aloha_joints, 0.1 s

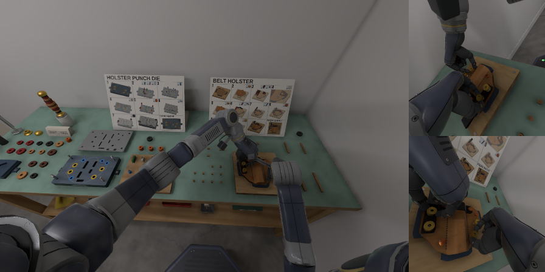R joints 71 5 -74 116 -16 -86 33, 433 -259 47, 0 0 -100, 85 -53 0, 7, tips 14 31 124, 16 62 125, 7 44 73, -10 40 65, -21 39 58. L joints -18 60 -39 37 69 -81 -77, 488 -156 51, 0 0 -100, 42 91 0, 6, tips 16 -32 124, 16 -62 125, 7 -44 70, -9 -40 62, -21 -39 56. Torso joints 601. Base. Head 3 48. Camera 113 2 640, 67 4 -74, 5 -100 0
[-0.310, 1.055, -0.689, 0.649, 1.209, -1.418, -1.345, 0.06, 0.016, -0.032, 0.124, 0.016, -0.062, 0.125, 0.007, -0.044, 0.070, -0.009, -0.040, 0.062, -0.021, -0.039, 0.056, 1.235, 0.095, -1.289, 2.017, -0.274, -1.508, 0.582, 0.07, 0.014, 0.031, 0.124, 0.016, 0.062, 0.125, 0.007, 0.044, 0.073, -0.010, 0.040, 0.065, -0.021, 0.039, 0.058, 0.601, 0.000, 0.000, 0.000, 0.052, 0.838]

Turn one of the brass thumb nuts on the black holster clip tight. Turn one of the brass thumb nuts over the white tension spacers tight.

[-0.235, 0.941, -0.702, 0.884, 1.086, -1.310, -1.007, 0.07, 0.015, -0.031, 0.124, 0.017, -0.061, 0.125, 0.007, -0.044, 0.070, -0.009, -0.040, 0.062, -0.021, -0.039, 0.056, 1.400, 0.016, -1.275, 2.042, -0.075, -1.408, 0.141, 0.07, 0.015, 0.032, 0.124, 0.015, 0.062, 0.125, 0.007, 0.044, 0.073, -0.010, 0.040, 0.065, -0.021, 0.039, 0.059, 0.601, 0.000, 0.000, 0.000, 0.054, 0.838]
